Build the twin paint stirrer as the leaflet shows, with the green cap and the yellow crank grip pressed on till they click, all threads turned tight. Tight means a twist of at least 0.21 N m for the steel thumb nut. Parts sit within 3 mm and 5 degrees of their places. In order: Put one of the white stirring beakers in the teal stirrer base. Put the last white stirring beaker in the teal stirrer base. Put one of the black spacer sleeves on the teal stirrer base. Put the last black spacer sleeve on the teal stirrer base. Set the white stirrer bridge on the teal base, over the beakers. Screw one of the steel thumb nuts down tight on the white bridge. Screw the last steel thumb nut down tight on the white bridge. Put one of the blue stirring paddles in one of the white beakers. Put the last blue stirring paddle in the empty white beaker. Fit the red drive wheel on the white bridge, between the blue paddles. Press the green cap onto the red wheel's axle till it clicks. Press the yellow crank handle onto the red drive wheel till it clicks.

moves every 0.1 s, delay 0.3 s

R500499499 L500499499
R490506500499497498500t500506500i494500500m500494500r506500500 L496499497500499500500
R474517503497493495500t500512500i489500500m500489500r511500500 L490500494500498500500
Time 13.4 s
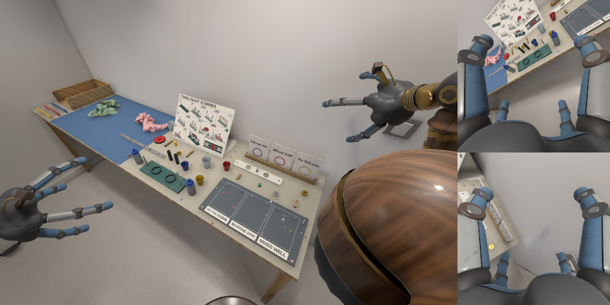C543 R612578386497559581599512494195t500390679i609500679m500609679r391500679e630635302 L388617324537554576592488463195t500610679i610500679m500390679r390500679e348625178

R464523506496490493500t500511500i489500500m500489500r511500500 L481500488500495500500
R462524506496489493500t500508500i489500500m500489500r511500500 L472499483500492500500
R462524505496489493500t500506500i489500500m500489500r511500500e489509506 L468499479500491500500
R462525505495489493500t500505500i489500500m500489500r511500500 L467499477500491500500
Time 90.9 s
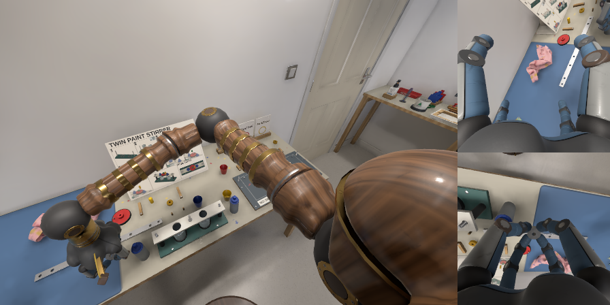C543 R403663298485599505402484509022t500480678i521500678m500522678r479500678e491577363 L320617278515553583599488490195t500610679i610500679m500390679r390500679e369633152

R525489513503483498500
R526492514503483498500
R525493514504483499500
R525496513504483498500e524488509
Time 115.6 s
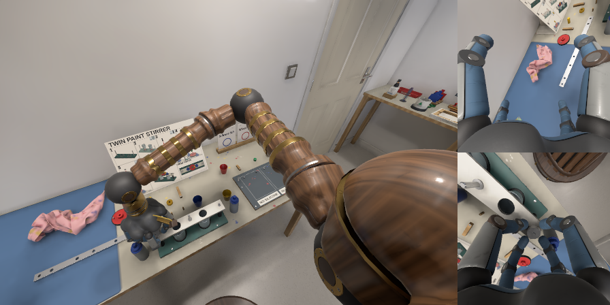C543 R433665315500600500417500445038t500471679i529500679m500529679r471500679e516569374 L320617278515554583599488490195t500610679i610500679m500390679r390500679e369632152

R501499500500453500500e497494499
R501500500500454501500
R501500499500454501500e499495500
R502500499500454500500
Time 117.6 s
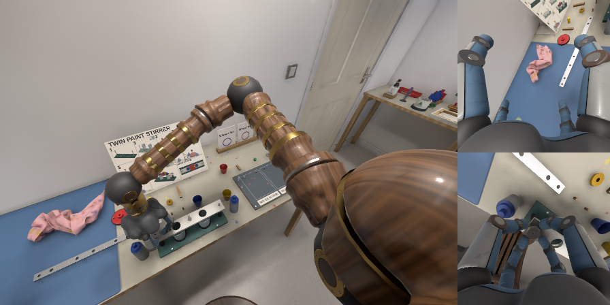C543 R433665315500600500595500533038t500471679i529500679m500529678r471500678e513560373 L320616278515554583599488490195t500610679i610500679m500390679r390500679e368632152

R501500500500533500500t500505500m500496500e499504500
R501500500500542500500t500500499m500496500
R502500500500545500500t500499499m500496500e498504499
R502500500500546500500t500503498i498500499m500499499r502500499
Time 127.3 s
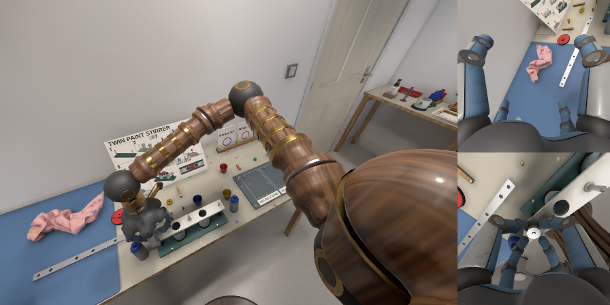C543 R433664315500600499558499419039t500470679i529500679m500529679r470500679e515563373 L320616278515554583599488490195t500610679i610500679m500390679r390500679e368632152

R502499499499478501500
R502499499500493500500
R501500500500499500500
hold
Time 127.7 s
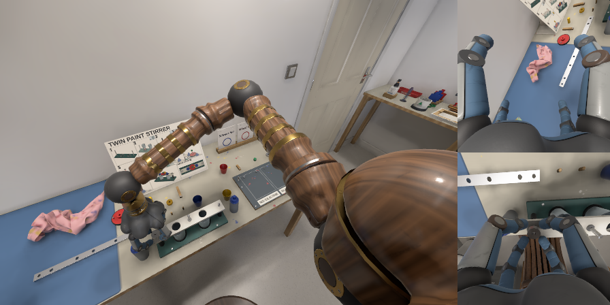C543 R433665315500600500596500473039t500470679i529500679m500529679r470500679e514562373 L320616278515554583599488490195t500610679i610500679m500390679r390500679e369632152

hold
R502499499500505500500t500504500i496500500m500496500r503500500
R502499498500509500500t500505500i495500500m500495500r504500500
R501499499500515500500t500506500i495500500r505500500
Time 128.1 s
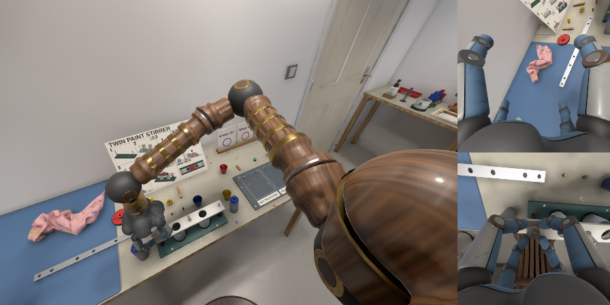C543 R433665315500600499598499479039t500470679i529500679m500529679r470500679e514562373 L320617278515554583599488490195t500610679i610500679m500390679r390500679e369633152

R501499499500522500500t500506500i494500500m500495500r505500500e498501499
R501500500500533500500t500506500i494500500m500495500r505500500
R502500500500543500500t500501500i494500500m500495500r505500500e500503500
R502500499500547500500i499501499m500499500r505500500
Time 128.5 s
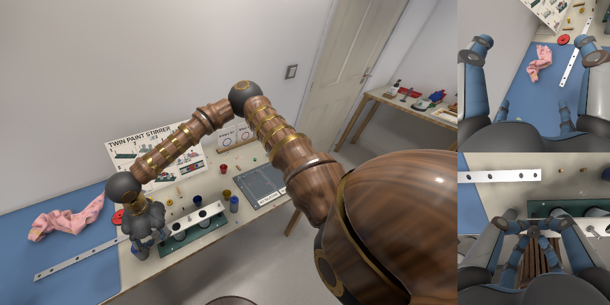C543 R433665315500600499595499470032t500474679i526500679m500526679r473500679e514563373 L320617278515554583599488490195t500610679i610500679m500390679r390500679e369633152

R502500499500547499500t500504498i495501498m500496498r503500499
R502500499500548499500t500510496i489502494m500490495r509500495e499506500
R501500499501548500500t500515493i482501490m500484491r515500491
R501500499501548500500t500515492i480501489m500482490r518500489e499505500
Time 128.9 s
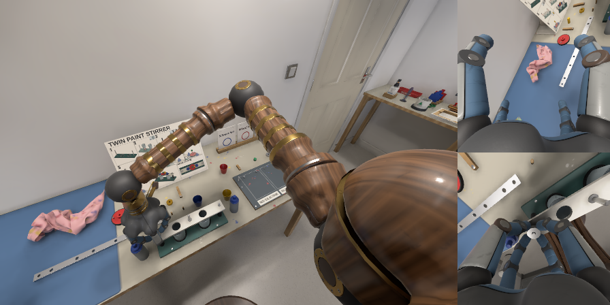C543 R433665315500600499558499419026t500477680i522499680m500523680r478500680e515563373 L320616278515554583599488490195t500610679i610500679m500390679r390500679e369632152

R502499499500548500500m500482490r517500490
R501499499500548500500i481500490e501506501
R501499499500548500500t500513493
R501499499500548500500e499505500 Le499499502
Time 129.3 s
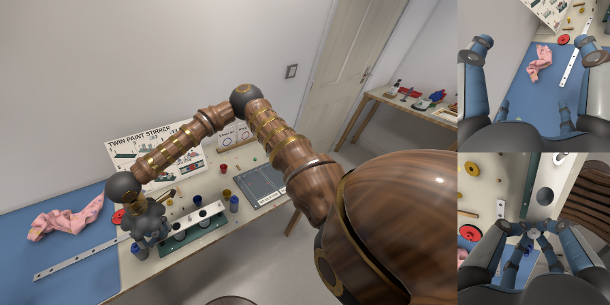C543 R433665315500600500489500401022t500479679i521500679m500521679r479500679e515565373 L320616277515554583599488490195t500610679i610500679m500390679r390500679e369632152

R501499499500548500500
R501499499500548500500e499505500
R501499499500548500500
R501499499500547500500e500506500
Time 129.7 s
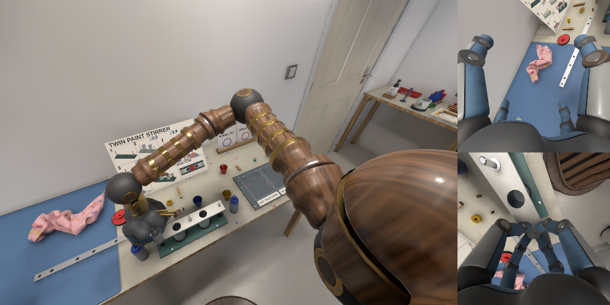C543 R433666315500600500425500433022t500480679i521500679m500521679r479500678e516569374 L320617277515554583599488490195t500610679i610500679m500390679r390500679e369633152

R501499499500548500500
R501499499500548500500e501510500
R501499500500548500500i482499490m502482490r518499490e501509500
R501499500500548500500
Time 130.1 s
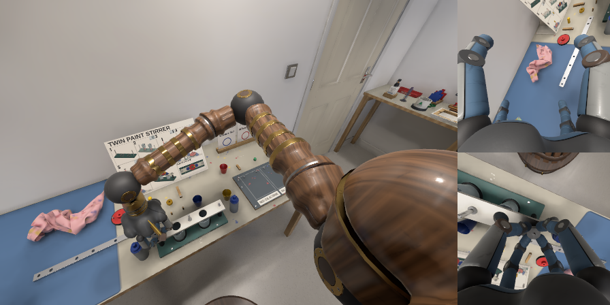C543 R433665315500600500400500491022t500480679i520500679m499521679r479500678e516570374 L320616277515554583599488490195t500610679i610500679m500390679r390500679e368632152

R501499499500548500500e501508500
R502499499500548500500
R502499499500548500500e502509500
R501499499500545500500
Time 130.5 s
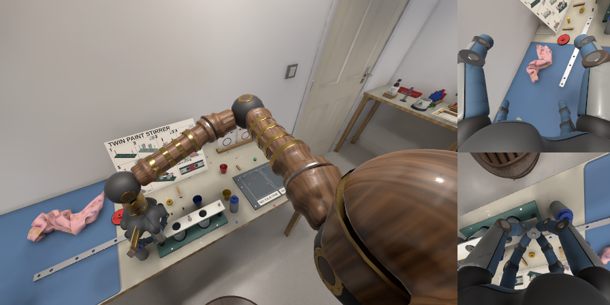C543 R433665315501600499426501567022t500480679i521499679m500521679r479500678e517575374 L320616278515554583599488490195t500610679i610500679m500390679r390500679e368632152

R501499499500529500500
R502499499500511500500e499499500
hold
Rm500482491
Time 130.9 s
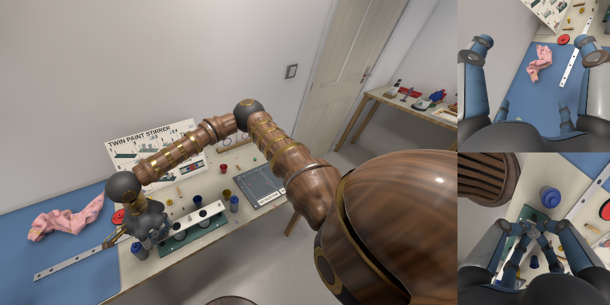C543 R433665315500600499488501599022t500480679i521499679m500521679r479500678e518578374 L320616278515554583599488490195t500610679i610500679m500390679r390500679e369632152

Rt500511495i485500493m500486493r514499493
R501499500500496500500t500504498i494500497m500494497r506499497
R501499500500492500500t500499500i501500500m500501500r499500500
R502499500500486500500t500499500r499500500
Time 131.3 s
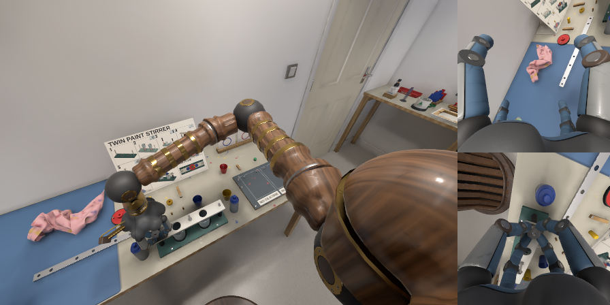C543 R433665315500600499498501600022t500480679i521499679m500521679r479500678e518578374 L320616278515554583599488490195t500610679i610500679m500390679r390500679e369632152

R502500499500479500500t500498500i502499500m501502500r499501500
R501500500500468500500t500498499i502499499m501502499r498501499e496495499
R501500500500459501500t500494499i505499499m501505499r495500499
R501500499500454501500t500493499i507500499m501507500r493500500e497490500
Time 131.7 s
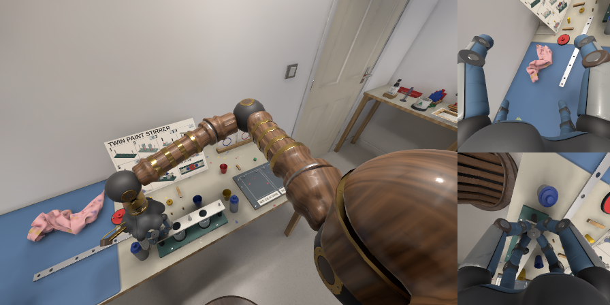C543 R433665315500600499485501599026t500478680i523500680m500523679r477500679e518578374 L320616278515554583599488490195t500610679i610500679m500390679r390500679e368632152

R502499500500453500500i505501500m500505501
R501498500500453500500t500498500m500504501
R501499500500453501500i500501500m500501500r500500501e497494499
R501500499500453501500
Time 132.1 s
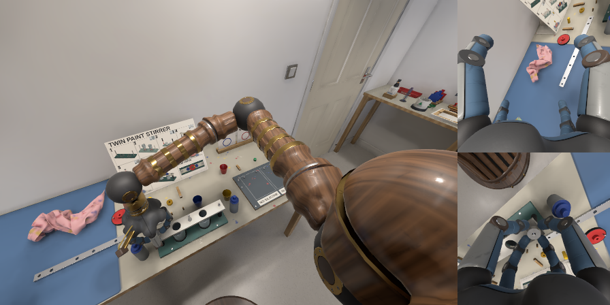C543 R433665315500600499434501575035t500472678i527499679m500527678r473500678e517575374 L320616278515554583599488490195t500610679i610500679m500390679r390500679e369632152

R502499499500453500500m500499500r501500500e496493499
R502499500500453500500
R501500500500453500500e497493500
R501500500500453501500
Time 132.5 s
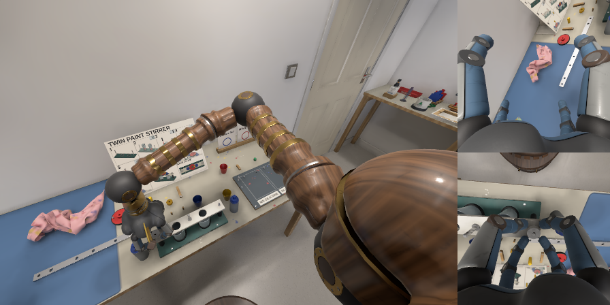C543 R433665315500600499401500512040t500470678i530500679m500530679r471500679e517571374 L320616278515554583599488490195t500610679i610500679m500390679r390500679e368632152

R501499500500453501500r499500500e497492499
R502499500500453500500
R501499499500453500500
R501500499500453500500e497497499
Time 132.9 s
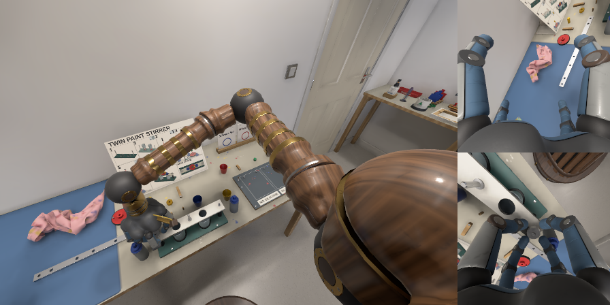C543 R433665315500600499418500443039t500470678i530500679m500529679r472500679e516569374 L320616278515554583599488490195t500610679i610500679m500390679r390500679e369632152

R501499499500453501500e496494498
R502499499500453501500
R501499500500453500500e497497499
R501500500500453500500e498495500
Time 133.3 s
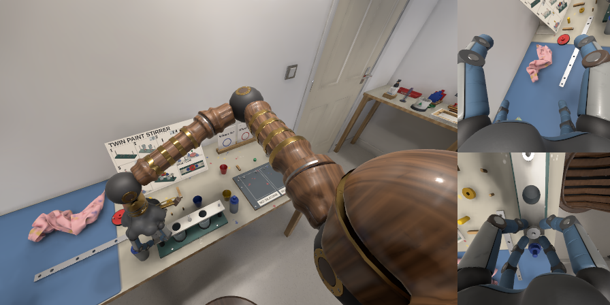C543 R433665315500600499475500403039t500471678i529500679m500529679r471500678e515566373 L320616278515554583599488490195t500610679i610500679m500390679r390500679e368632152

R501499500500453501500
R502499500500459501500e498495499
R502500499500477500500
hold
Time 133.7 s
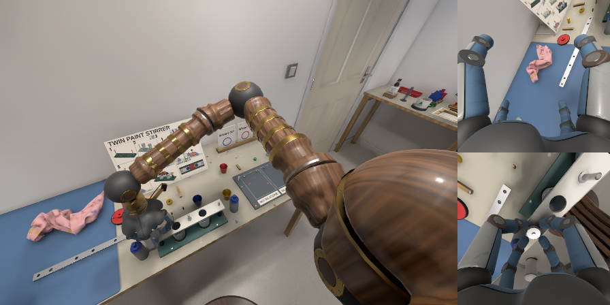C543 R433665315500600499546499411039t500471678i529500679m500529679r471500678e514564373 L320616278515554583599488490195t500610679i610500679m500390679r390500679e368632152

hold
hold
R502499500500504500500t500503500i497500500m500496500r503500500
R502499500500509500500t500504500i496500500m500495500r504500500
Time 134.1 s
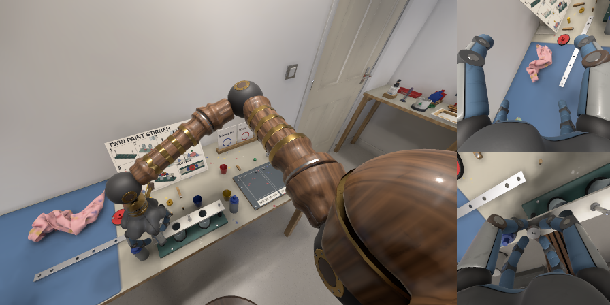C543 R433666315500600499576499435039t500471678i529500679m500529679r471500678e514563373 L320617278515553583599488490195t500610679i610500679m500390679r390500679e369633152

R501499500500515500500t500504500i496500500r504500500
R501499500500522500500t500504500i495500500m500495500r505500500
R501500500500533500500t500504500i495500500m500495500r504500500e500504500
R502500500500542500500t500504500i495500500m500495500r505500500
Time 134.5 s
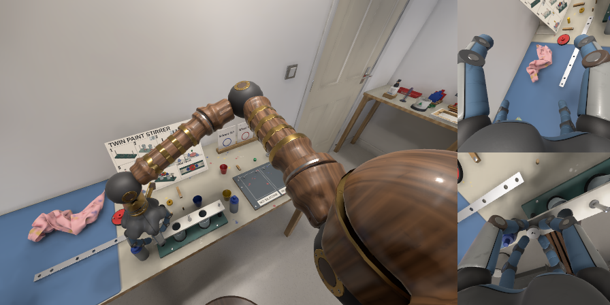C543 R433665315500600499573499431036t500472678i528500679m500528679r472500679e514563373 L320617278515554583599488490195t500610679i610500679m500390679r390500679e369633152

R502499500500546500500t500501500i498500499m499497499r502500499e500503500
R501500500500547500500t500509495i486500492m499485491r515500492
R501500500500547499500t500517490i475500484m499473483r527499483e499505500
R501500500500547499500t500521486i469500479m499467477r532499478
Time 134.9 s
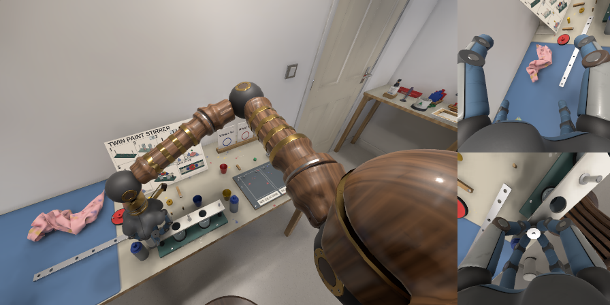C543 R433665315500600499531499405026t500477679i523500679m501523680r477500679e515564374 L320616278515554583599488490195t500610679i610500679m500390679r390500679e368632152

R501499500501545500500t500520487m499468478
R501498500501537500500i470501480m499469479r530499480e499502500
R501498500500529500500t500519488
R501498500500525500500
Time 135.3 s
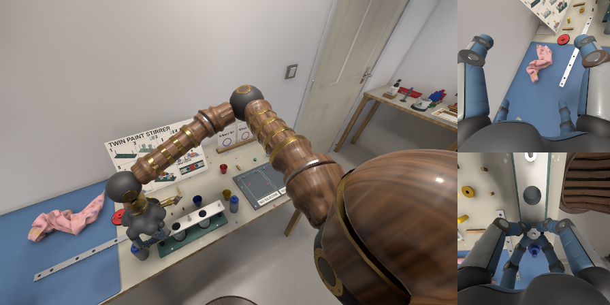C543 R433666315501600499461499408021t500479677i520500677m501520678r479500677e515567374 L320617278515554583599488490195t500610679i610500679m500390679r390500679e369632152

R501498500500525500500
R501498500500525500500e499502500
R502498500500525500500
R502498500500525500500
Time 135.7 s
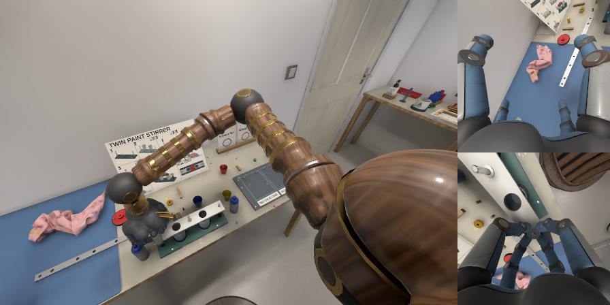C543 R433666315500600499425500434021t500480677i520500677m502520678r479500677e516570374 L320617278515554583599488490195t500610679i610500679m500390679r390500679e369633152

R501498500500525500500e498503499
R501498500501525500500
R501498500501525500500
R502498500500525500500e500501500
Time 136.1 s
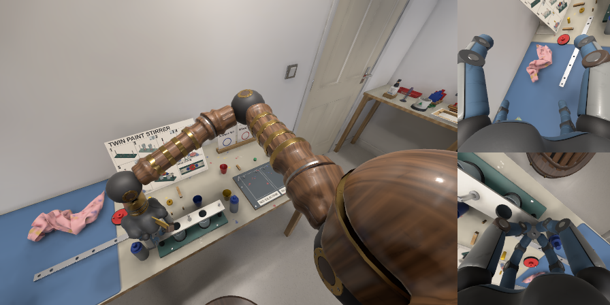C543 R433665315500600499404500472021t500480677i520499677m502520678r479500677e517570374 L320616278515554583599488490195t500610679i610500679m500390679r390500679e369632152

R502498500500525500500
R501498500500525500500i470503480m497469479r530497480
R501498500500525500500
R502498500500525500500e500503500
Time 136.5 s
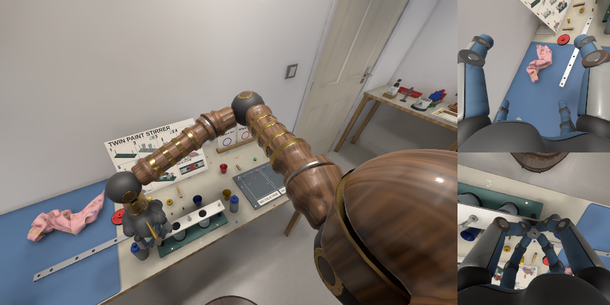C543 R433665315500600499400500509021t500480677i520499677m503520678r480501677e517571374 L320616278515554583599488490195t500610679i610500679m500390679r390500679e369632152

R502498500500525500500
R501498500500525499500
R501498500500525499500t500520488i469505480m495469480r529495481e497502499
R501498499500526500500
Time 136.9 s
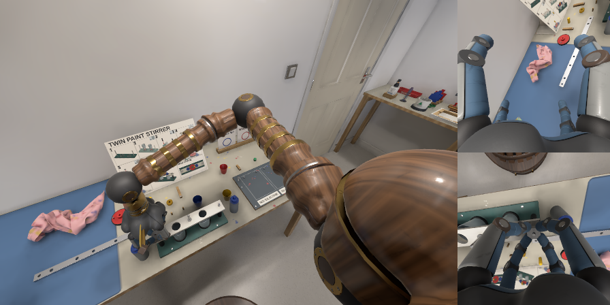C543 R433665315500600499411500546021t500479677i521498677m503520678r480501677e517573374 L320616278515554583599488490195t500610679i610500679m500390679r390500679e369632152

R502498499500526500500i470507480m493470480
R502498499500526500500
R501498499501524500500i469508480r529493481e499502500
R501498500501518500500
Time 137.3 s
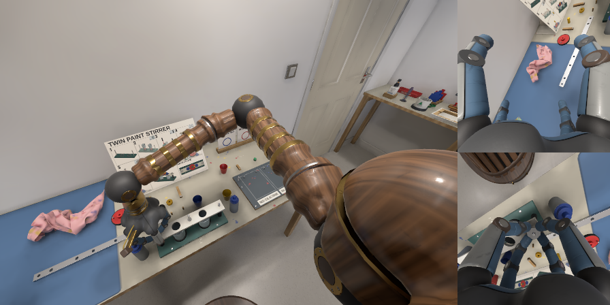C543 R433665315500600499434501575021t500479677i521498677m504520677r480501677e517574374 L320616278515554583599488490195t500610679i610500679m500390679r390500679e368632152

R501499499500496500500i469510480m489469480r528489481
Ri469512479r529487481
R502499500
hold
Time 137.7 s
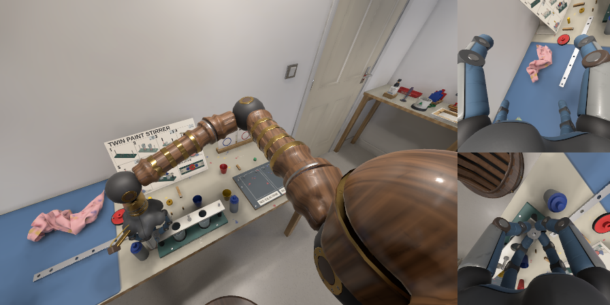C543 R433665315500600499462501593021t500479677i521495677m507520677r480505677e518576374 L320616278515554583599488490195t500610679i610500679m500390679r390500679e368632152

Rt501521487i470512480m489469480r530488480
Rt501516491i476504486m496476486r524495486
R502499500500498500500t500505497i492503496m497491496r508496496
R502499500500493500500t500499500i501500500m500501500r499500500
R502500500500486500500t500499500
R502500499500480500500t500499500i501500500m500502500r498500500
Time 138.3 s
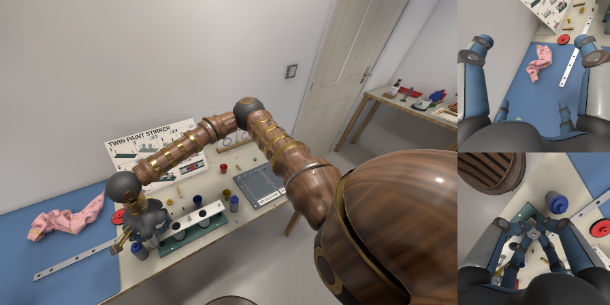C543 R433665315500600499453501588022t500479677i520497677m505520678r480504677e518576374 L320616278515554583599488490195t500610679i610500679m500390679r390500679e369632152

R501500499500474501500t500498500i501500500m500502500r498500500e498494500
R501500499500469501500t500496500i503500499m501504500r496500500
R501499499500467500500t500497500
R502499499499470500500t500499500m501504500
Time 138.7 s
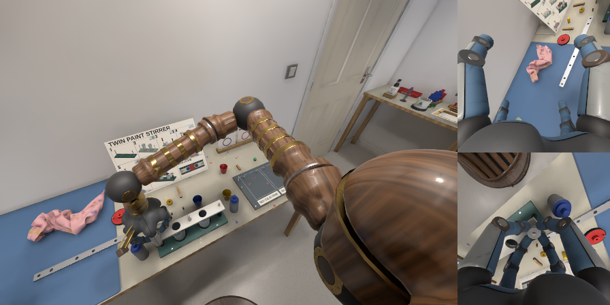C543 R433665315500600499436501577026t500477678i523497678m504522678r478503678e518576374 L320616278515554583599488490195t500610679i610500679m500390679r390500679e368632152

R502500500499482500500e498498499
R501500500500494500500t500499500i502501501m498502500r498499500
Rm497502501
Rt500498501i502502501r498498501
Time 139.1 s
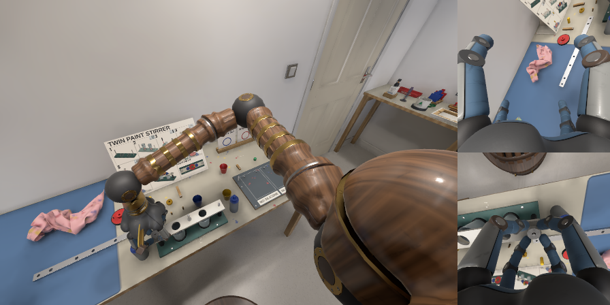C543 R433665315500600499408501539033t500474678i526497677m505526678r474503678e518573374 L320616278515554583599488490195t500610679i610500679m500390679r390500679e368632152

Rt500501501i499502501m496500501r500497501
Rt500503501i497502501m497497501r503498501
Rt500504501i496501501
Rt500505500i495500500m499496500r504500500
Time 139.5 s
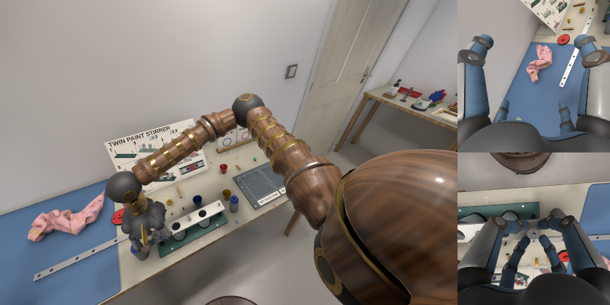C543 R433665315500600499406501534035t500473678i527498678m503527678r473502678e517573374 L320616278515553583599488490195t500610679i610500679m500390679r390500679e369632152

Rt500505500i494500500m500495500r505500500
Rt500506500i494500500m500499500r505500500
Rt500505497i493500496m500494497r506500497
Rt500513492i480500488m500481489r519500489
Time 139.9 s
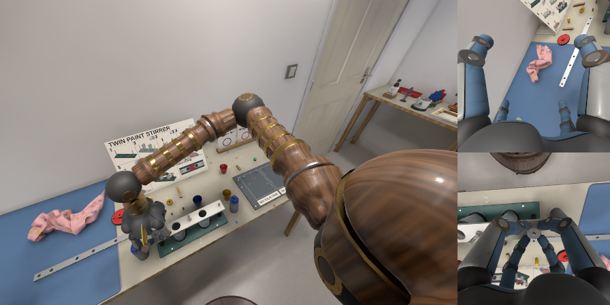C543 R433665315500600499406501534029t500477679i524500679m500525679r475500679e517573374 L320616278515554583599488490195t500610679i610500679m500390679r390500679e368632152

Rt500521486i469500479m500469480r530499480
Rt500523485i467500477m500467478r532499478
Rt500522486i468500478r532500479
hold
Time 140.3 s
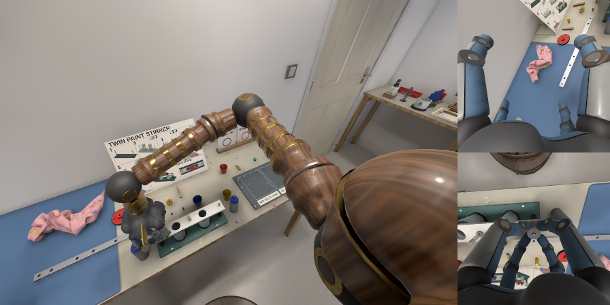C543 R433665315500600499406501534025t500479679i522500679m500523679r477500679e517573374 L320616278515554583599488490195t500610679i610500679m500390679r390500679e368632152

R501499501500501500500i468501479
R501499501500502500500
R501499500500503500500
R501499500500507500500
R501499500500511500500
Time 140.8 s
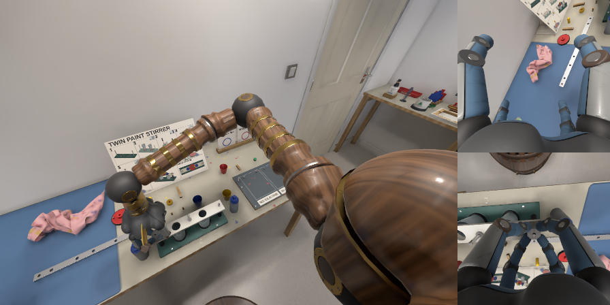C543 R433665315501600499407501535023t500480678i521499678m501523678r478500678e517573374 L320616278515554583599488490195t500610679i610500679m500390679r390500679e368632152

R501499500500514500500i468503479m498468480
R501499500500515500500e500502500
R501499500501510500500i468505479m496468480
Rm495469480r531497480
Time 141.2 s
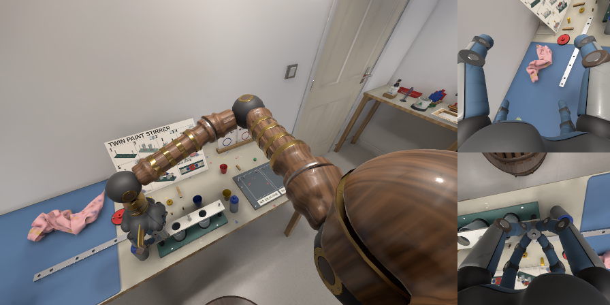C543 R433665315501600499412501547023t500480678i521498678m502522678r479501678e517574374 L320616278515554583599488490195t500610679i610500679m500390679r390500679e368632152

R502499500500501500500
Ri468507479m494469480r530495480
R501499500500502500500
R501499500500511500500
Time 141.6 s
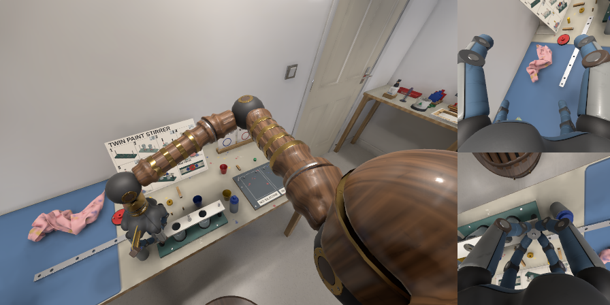C543 R433666315501600499418501557022t500480678i521497678m503522678r479503678e517575374 L320617278515554583599488490195t500610679i610500679m500390679r390500679e369633152

R502499500500522500500i468509479m493469480r530494480e500503500
R502499500500527500500
R501499500501526500500
R501499500501517500500i469510479m490470480r529490481
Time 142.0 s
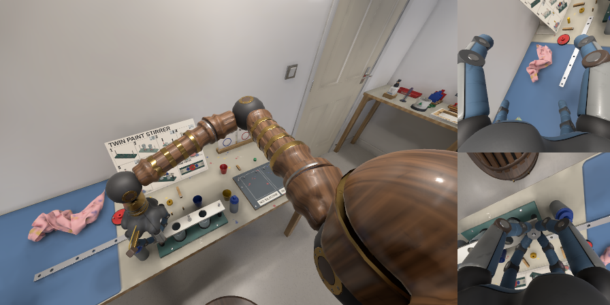C543 R433666315500600498425501567021t500480678i520497678m502521677r479503677e517575374 L320616278515554583599488490195t500610679i610500679m500390679r390500679e369632152

Ri470512479m488470480r529487481
hold
Rt501521487i470514479m486470480r528485481
Rt501516491i475507484m494475485r524492485
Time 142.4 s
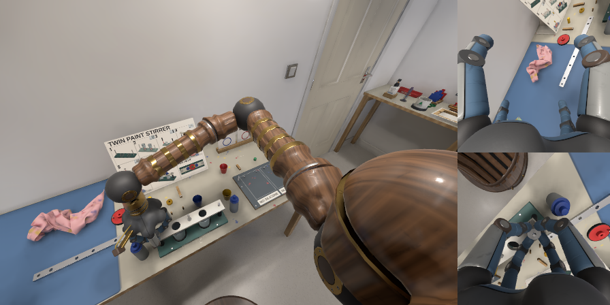C543 R433665315500600499447501585021t500480678i520495678m506521677r481507677e518576374 L320616278515554583599488490195t500610679i610500679m500390679r390500679e368632152

Rt500505497i492504496m496492496r508496496
Rt500499500i501500500m500501500r499500500
Rt500499500
Rt500499500i501501500m499502500r498500500
Rt500498500i501501500m499502500r498500500
Rt500494499i506502499m498506500r494499500
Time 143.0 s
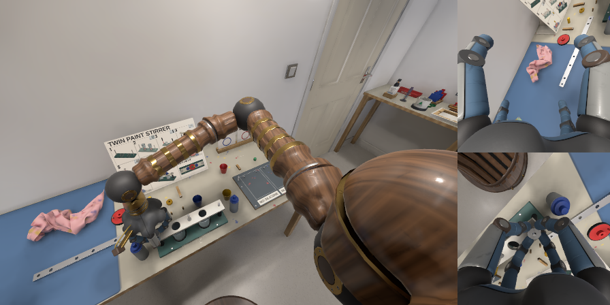C543 R433665315500600499448501585023t500479678i521494678m507522677r480506677e518576374 L320616278515554583599488490195t500610679i610500679m500390679r390500679e368632152

Rt500492500i508504500m496507501r493496501
Ri507504500m495505501r494495501
Rt500497501i504503501m496503501r496496501
Ri501502501r498497501
Rm499501501r498498501
